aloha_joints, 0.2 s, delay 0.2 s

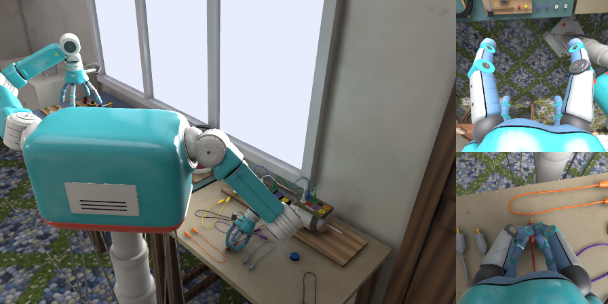R joints -16 46 -16 98 81 -91 14, 137 -336 19, -42 58 -70, 87 2 -50, 2, tips 0 -2 120, 5 0 123, 0 13 120, -13 0 120. L joints 78 62 -41 108 -77 115 -24, 406 260 474, 1 0 -100, 0 -100 0, 126, tips 0 73 123, 73 0 123, 0 -73 123, -73 0 123. Torso joints 569. Base. Camera -930 -368 1046, 86 4 -50, 5 -100 2
[1.368, 1.086, -0.722, 1.886, -1.337, 2.009, -0.419, 1.00, 0.000, 0.073, 0.123, 0.073, 0.000, 0.123, 0.000, -0.073, 0.123, -0.073, 0.000, 0.123, -0.280, 0.803, -0.271, 1.717, 1.416, -1.588, 0.246, 0.02, 0.000, -0.002, 0.120, 0.005, 0.000, 0.123, 0.000, 0.013, 0.120, -0.013, 0.000, 0.120, 0.569, 0.000, 0.000, 0.000]

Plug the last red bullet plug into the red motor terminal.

[1.370, 1.085, -0.722, 1.885, -1.337, 2.010, -0.418, 1.00, 0.000, 0.073, 0.123, 0.073, 0.000, 0.123, 0.000, -0.073, 0.123, -0.073, 0.000, 0.123, -0.454, 0.943, -0.023, 1.932, 1.481, -1.531, 0.059, 0.00, 0.000, 0.016, 0.106, -0.027, 0.000, 0.093, 0.000, -0.013, 0.101, 0.013, 0.000, 0.101, 0.569, 0.000, 0.000, 0.000]
